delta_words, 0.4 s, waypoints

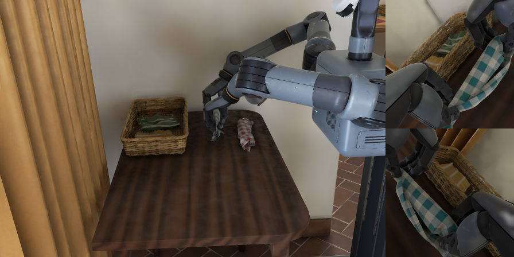R 65 574 1491, -1 100 0, -94 -1 -35, 4, tips 17 32 123, 24 58 125, 6 47 123, -13 48 121. L 62 575 1344, -1 100 7, 94 4 -35, 1, tips 17 -34 123, 24 -54 124, 6 -49 125, -13 -48 121. Base. Camera 648, -2 40 92, 100 4 0

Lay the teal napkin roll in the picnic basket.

R left 30 up 65 near 4 tipleft 1 close 4t500512497i499491497m500498499r500501500 L left 30 up 64 near 3 tipleft 1 close 1t501489497i500504499m500505498r500500500
